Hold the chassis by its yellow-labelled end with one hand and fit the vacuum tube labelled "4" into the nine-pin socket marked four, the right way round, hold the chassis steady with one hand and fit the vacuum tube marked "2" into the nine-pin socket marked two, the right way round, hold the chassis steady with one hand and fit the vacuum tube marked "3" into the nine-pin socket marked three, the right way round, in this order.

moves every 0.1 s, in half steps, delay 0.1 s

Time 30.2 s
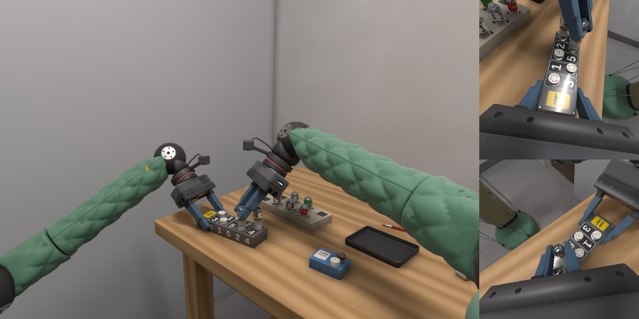C517 R496586425439576479467499594020e573552318 L482600441560566455440500420060e358617398

R501522497
hold
hold
R501512497 L500516496
R499504498
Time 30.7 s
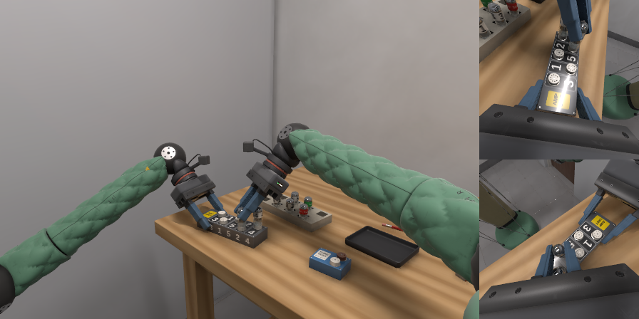C517 R496587425439576479467500594020e573552318 L482600441560566455440500420060e358617398

R499498498e494494507
R501494497e496490506
R501492497 L502516495
hold
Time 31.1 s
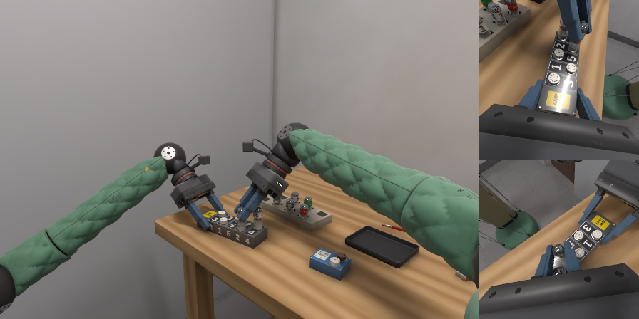C517 R496587425439576479467500594020e573551318 L482600441560566455440500420060e358617398

hold
R501494497500500500512
R499496498
hold
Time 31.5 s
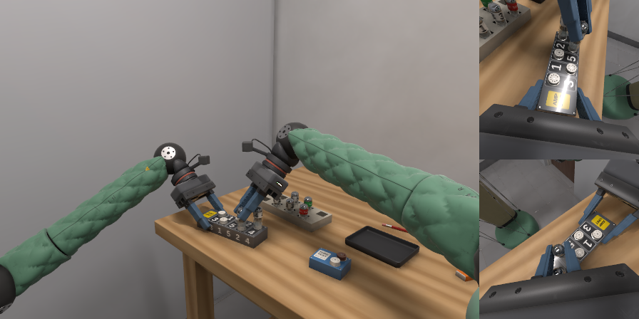C517 R496587425440577479467500594022e574551318 L482600441560566455440500420060e358617398

R501498497
R506482498
R509464501
R515448505
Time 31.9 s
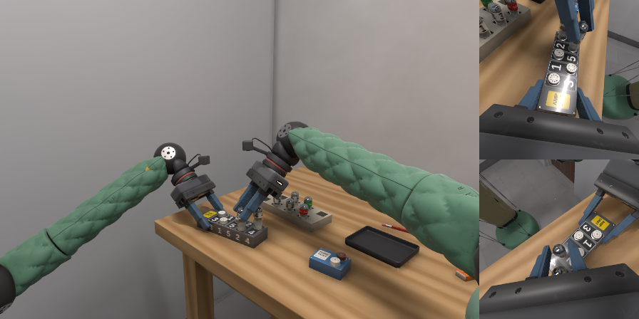C517 R497586425440577479467500594032e574550318 L482600441560566455440500420060e358617398

R519444510500506500500e495470509
R517458515501530502500
R514476520501556502500
R514494525501572502500e543508457
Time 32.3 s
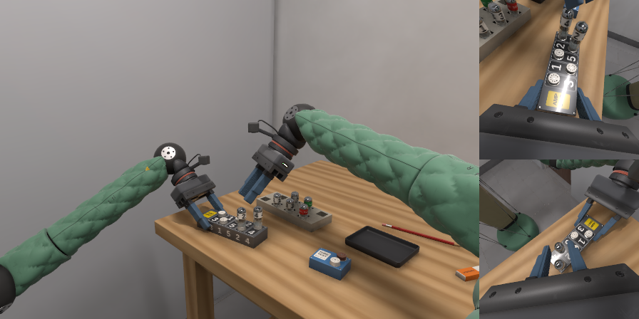C517 R499577427439577481471500596032e576545317 L482600441560566455440500420060e358617398

R515498528501574504500e541502458
R518500529501574504500e538492461
R520502529501574504500
R522498530501574504500
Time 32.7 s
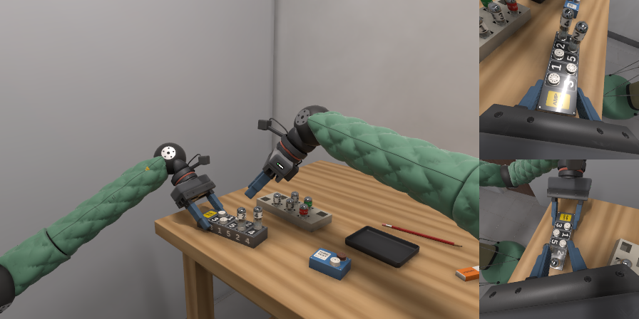C517 R503576433437576518527500596032e586544307 L482600441560566455440500420060e358617398

R524498529503574501500 L500516496
R525500527503572501500e514442486
R523498525503570501500
R524498523503568501500e495446504
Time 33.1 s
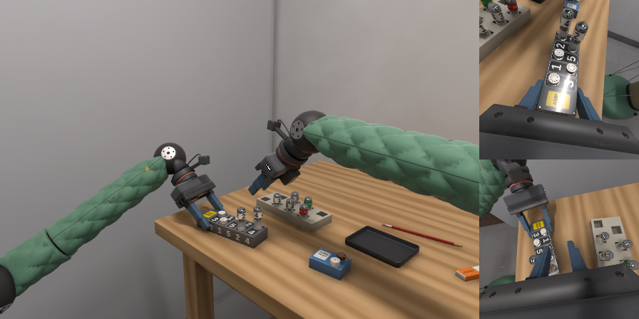C517 R507576439451575545567500574032e591534301 L482600441560566455440500420060e358617398

R525500520503568501500e490498513
R528500521503570501500e486542518 Le506508498
R530502521503572501500e479540528 L502516495
R530500521503576501500e468516538
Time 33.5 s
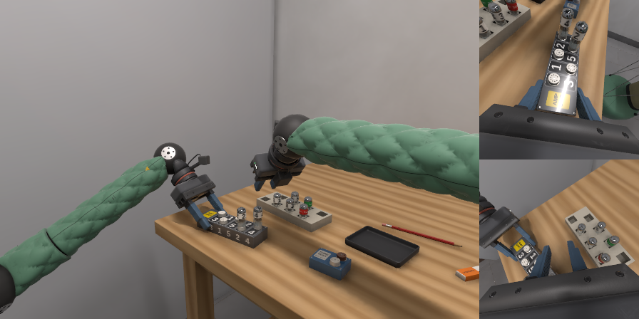C517 R513576445481573565596500528032e590530302 L482600441560566455440500420060e358618398

R528498517502574499500e461500543
R532500515502576499500e450500554
R531500514502576499500e445500556
R531498514502578499500e436500562
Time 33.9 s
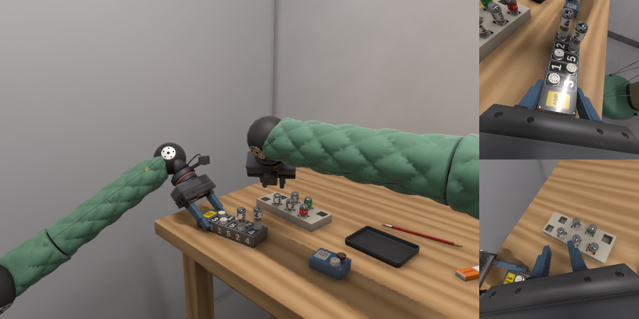C517 R520577449517572567597500476032e584531309 L482600441560566455440500420060e358618398

R530500510501578497500e429504565
R527502509501572497500e426504563
R523510504501564497500
R520516503499548498500
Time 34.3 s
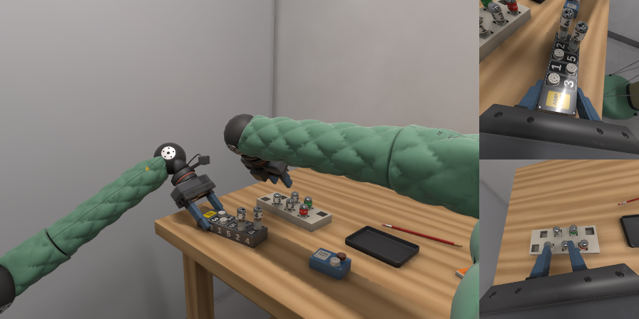C517 R526577452549571551571501430032e571530321 L482600441560566455440500420060e358617398

R513520501
R509518501
R504510499
R499504498500500500500
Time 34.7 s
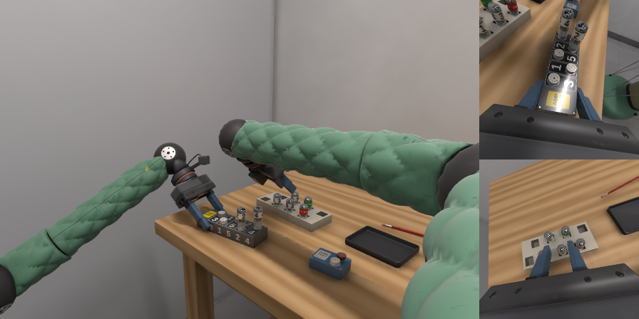C517 R529581453559571539555500417032e565533326 L482600441560566455440500420060e358618398

hold
hold
hold
hold
R504510500500502500500
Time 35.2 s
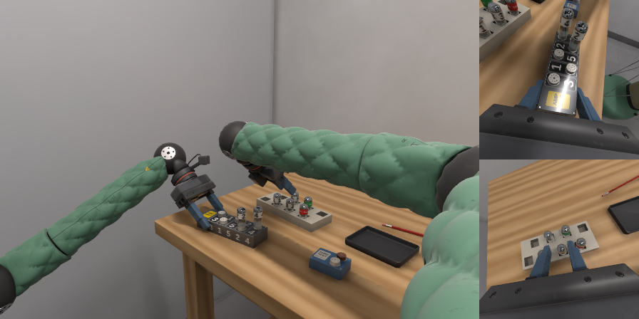C517 R529582453559571539555500417032e565533326 L482600441560566455440500420060e358618398

R508524503
R510532503
R510532503e491522506
R510530503e488518509
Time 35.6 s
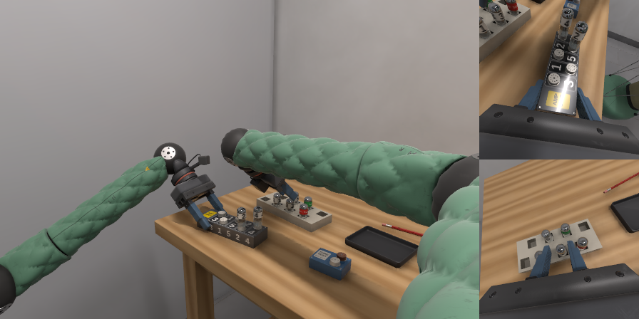C517 R530587454559571538554500416032e565536326 L482600441560566455440500420060e358618398

R508528503
R505524502
R504518500
R504510499
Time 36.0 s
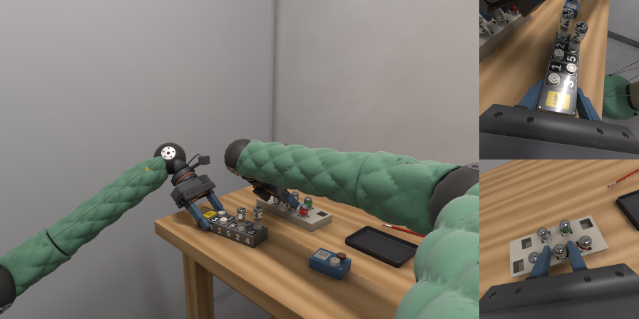C517 R532593455559571538554500416032e564539326 L482600441560566455440500420060e358618398

hold
hold
R499496498500500500467
hold
hold
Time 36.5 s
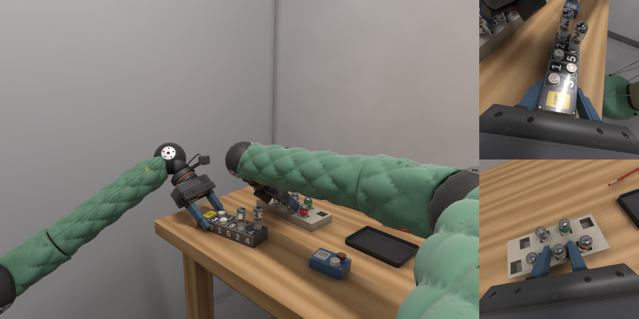C517 R532594455559571538554500416032e564540326 L482600441560566455440500420060e358618398

hold
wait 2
R501484497
R499468498
R499460498
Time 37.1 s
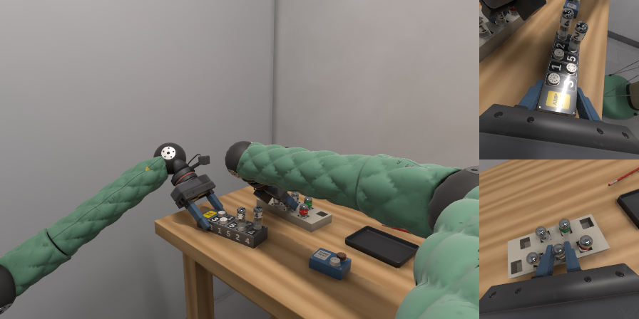C517 R532594455559571538554500416020e564539326 L482600441560566455440500420060e358618398

R499464496e493486505
R501476497
hold
hold
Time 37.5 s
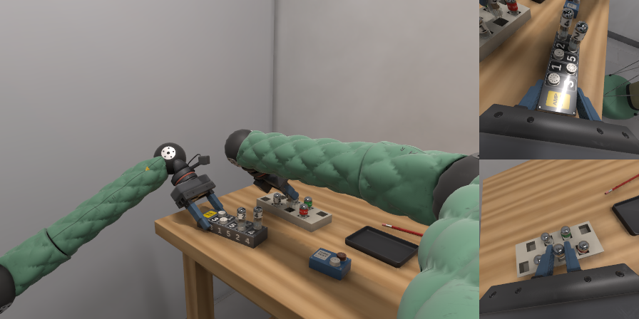C517 R532587455559571538554500416020e565535326 L482600441560566455440500420060e358617398

hold
R495480498500498500500
R487466494500492500500
R462468491500474500500
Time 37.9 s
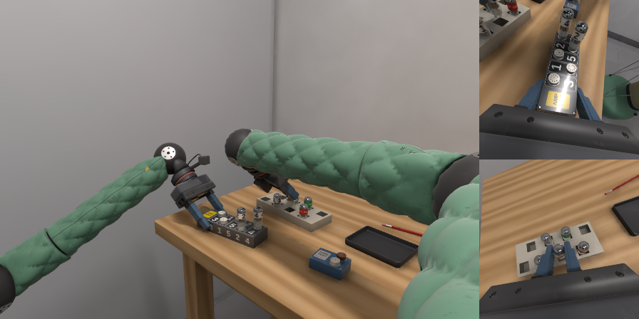C517 R532586455559571539555500416020e565535326 L482600441560566455440500420060e358617398

R437486486500454500500e525498482
R421496484500442500500e526498479
R418498483501440502500e528504478
R415498482501440502500e521506481
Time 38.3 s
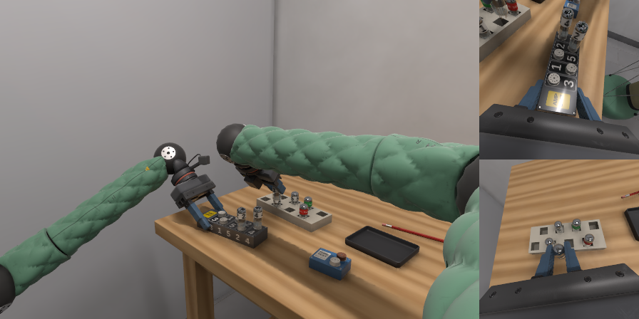C517 R520582453546570554576499435020e570532322 L482600441560566455440500420060e358617398

R415496480500440500500 Le509510496
R415498480500440500500
R417500479501440502500e516514487
R412496479501438502500e513506490
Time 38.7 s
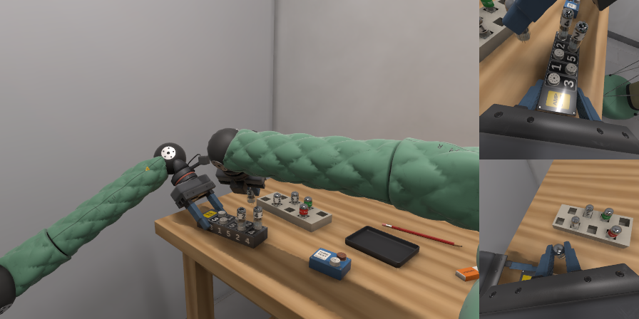C517 R503582450520571568596499472020e575533318 L482600441560566455440500420060e358618398

R418498476500442500500e509506494
R439504481500456500500e502512499
R465506488501474502500
R485508495499488503500
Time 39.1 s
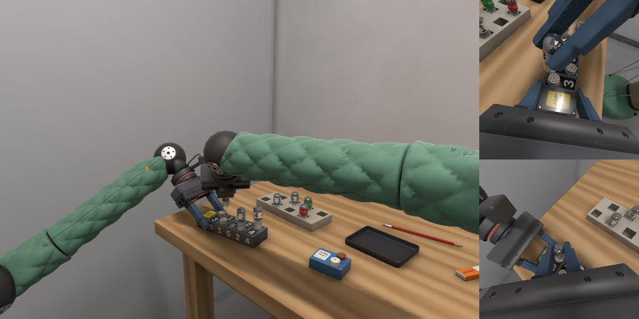C517 R487582446493570571599499511020e577533316 L482600441560566455440500420060e358618398

R497504497
R499502498
hold
hold
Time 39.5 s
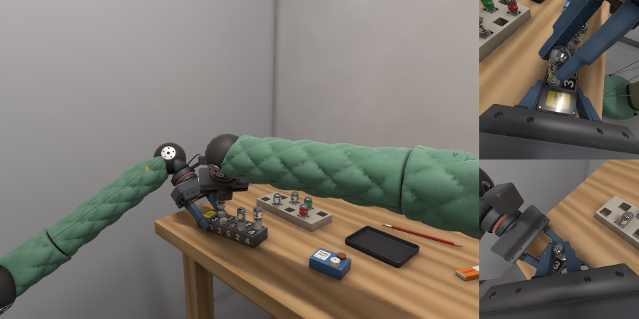C517 R485584445488571570599500516020e578534316 L482600441560566455440500420060e358618398

R501498497
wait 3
R501500497
R501504497501502497500
R501506497
R499504498
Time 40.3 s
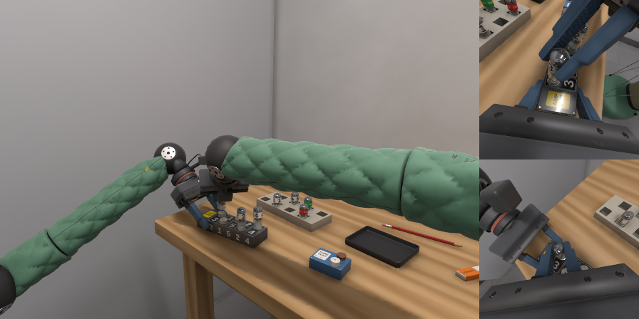C517 R485584445489571570599500516020e578535316 L482600441560566455440500420060e358618398

R501504497
R501506497
R501510497
R501512497
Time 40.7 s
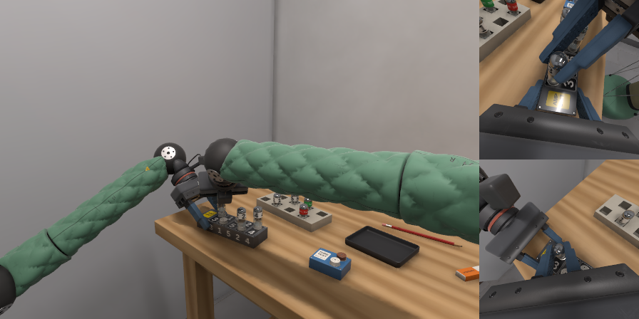C517 R485586445490570571599499515020e577536316 L482600441560566455440500420060e358618398

R501512497
hold
hold
R501514497
R501518497
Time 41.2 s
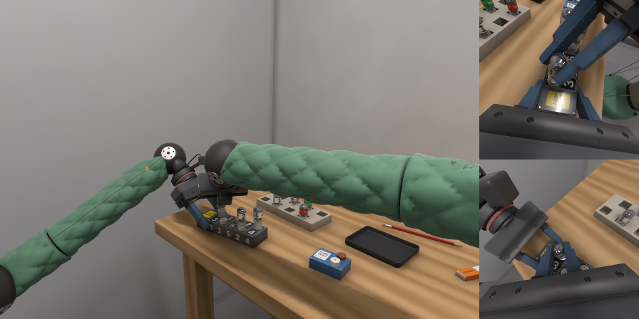C517 R485586445490570571599499515020e578536316 L482600441560566455440500420060e358618398

R501522497
R501524497
R501522497
hold
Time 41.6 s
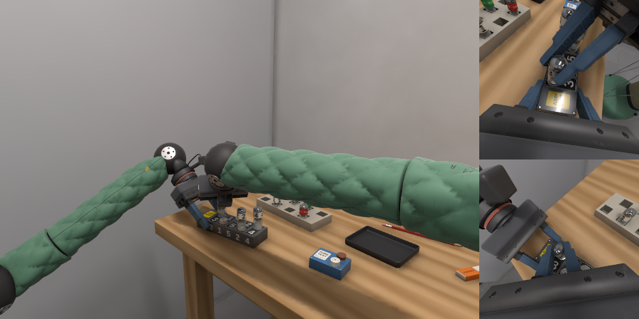C517 R485587445490569571599499515020e578538316 L482600441560566455440500420060e358618398

hold
R501512497
R499504496e492496507
R499500496e492494507
R499494496e492496507
Re495500504
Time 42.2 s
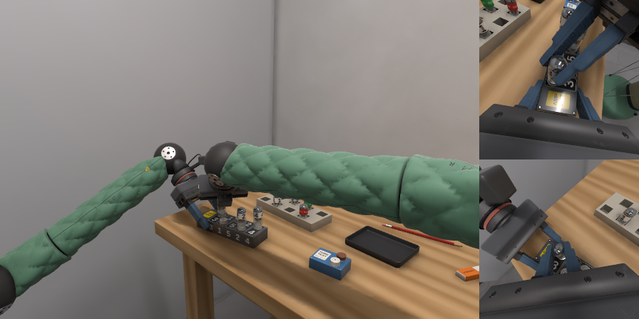C517 R485587445490570571599499515020e577536316 L482600441560566455440500420060e358618398

R500492496
hold
hold
R500496496500500500513 L501506497
R499496498 L501498497501500502522
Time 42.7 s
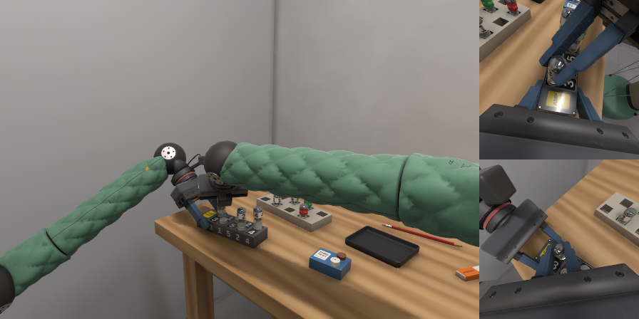C517 R485587445490570570599499515020e577536316 L482600441560566455440500420060e358617397

L501496497
hold
R499498496 L499496496
R500494496 L497492497
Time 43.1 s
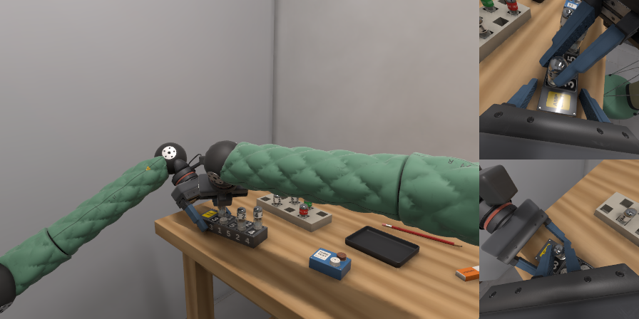C517 R485587445490571570599499515020e577536316 L482600441560567455440500420082e358617397

R501480491 L494480500
R501464487 L491462504
R502446482 L488444507
R503436475e508468493 L483432511e513476523
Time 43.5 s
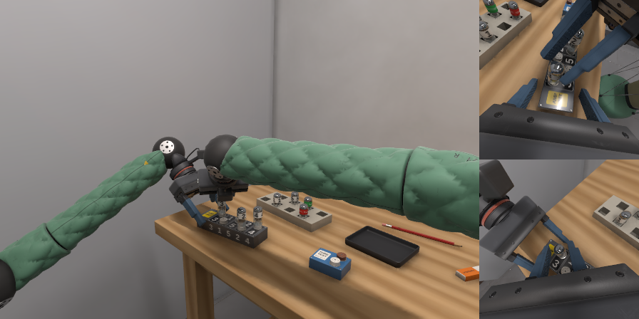C517 R485584444490571570599499515033e578534315 L481596442560567455440500420082e358615399

R505422464e516458485 L471418520e505464528
R508416454e519456477 L461414526e474434538
R507424452e519462477 L461420526e469430536
R505440459e511470485 L466438522
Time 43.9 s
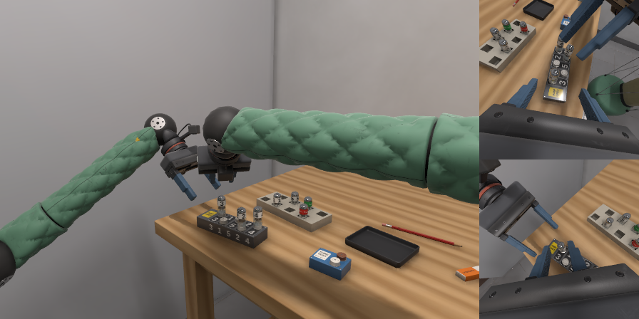C517 R486567437490570570599499515033e582525311 L474579447559567456440500420082e355606405

R504464477 L483466511
L495486504
hold
hold
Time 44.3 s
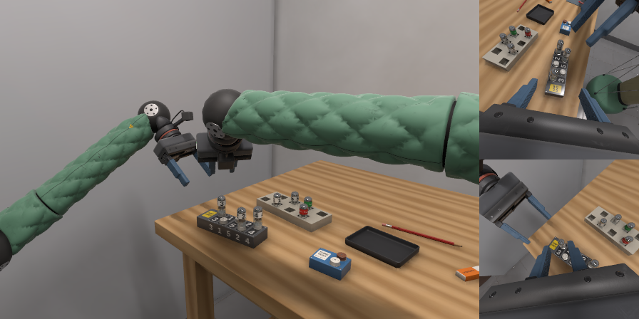C517 R487561433490571570599499515033e584519308 L471573450560567455440500420082e352599408

hold
hold
R500496496 L499498496
hold
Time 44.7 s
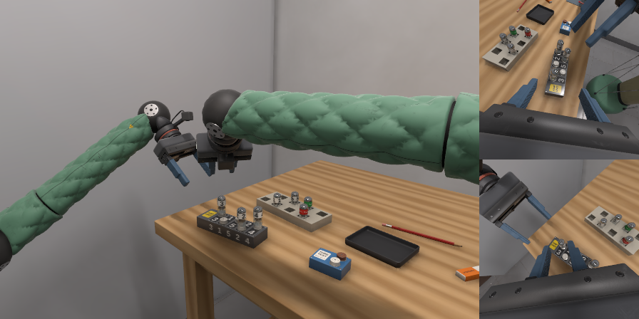C517 R487561433490571570599499515033e584519308 L471573450560567455440500420082e352599408

R500498496
hold
hold
hold
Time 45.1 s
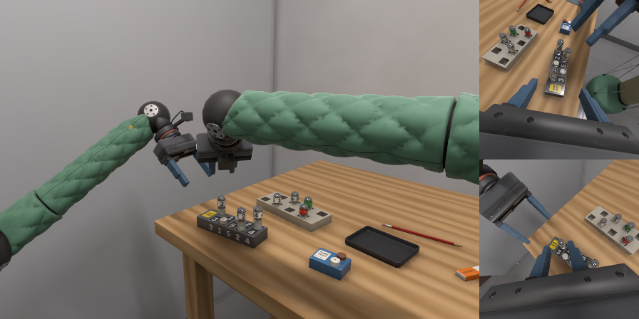C517 R487561432490571570599499515033e585519308 L471573450560567455440500420082e352599408

hold
hold
hold
hold
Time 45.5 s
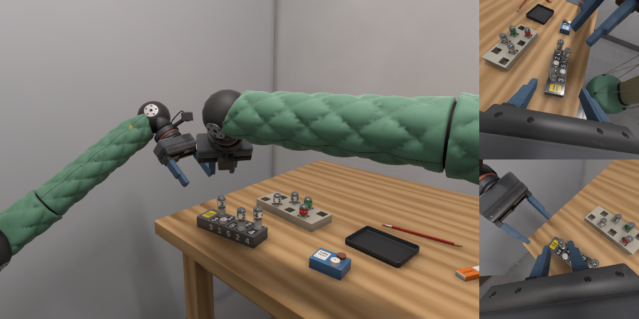C517 R487561432490571570599499515033e585519308 L471573450560567455440500420082e352599408

done
